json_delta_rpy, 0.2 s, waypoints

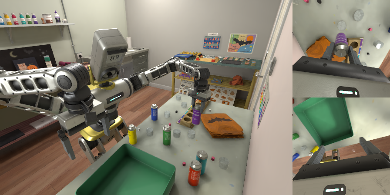R 358 -298 312, 0 0 -100, 0 -100 0, 110. L 465 296 176, 0 0 -100, -98 20 0, 44. Base. Camera 718 -447 632, -58 68 -45, 77 64 -4

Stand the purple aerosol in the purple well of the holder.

{"right": {"position": {"x": 0.2, "y": 0.3, "z": 0.1}}, "left": {"position": {"x": -66.9, "y": 48.5, "z": -5.7}, "rotation": {"roll": -0.1, "pitch": 0.2, "yaw": -0.3}, "grip": 0.25}}
